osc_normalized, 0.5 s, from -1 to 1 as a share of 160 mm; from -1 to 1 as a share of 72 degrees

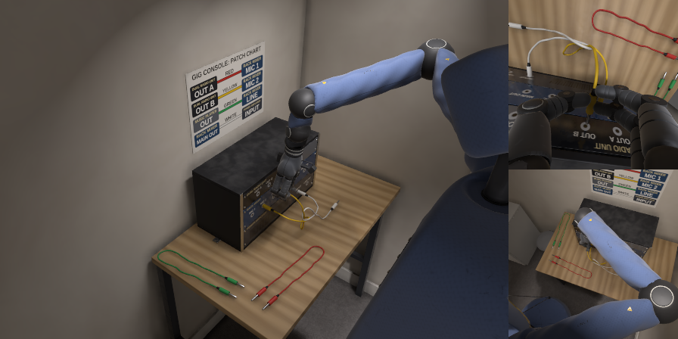R 715 -146 968, 11 5 -99, -42 91 0, 4, tips 0 -15 159, 15 12 159, -15 11 161. Base. Camera -123 597 1861, 66 -48 -58, -59 -81 1

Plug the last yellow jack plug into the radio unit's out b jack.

[0.068, 0.021, -0.003, -0.002, 0.013, -0.014, 1.00, 0.000, 0.000, 0.000, 0.000, 0.000, 0.000, 0.000, 0.000, 0.000, 0.000, 0.000, 0.000]
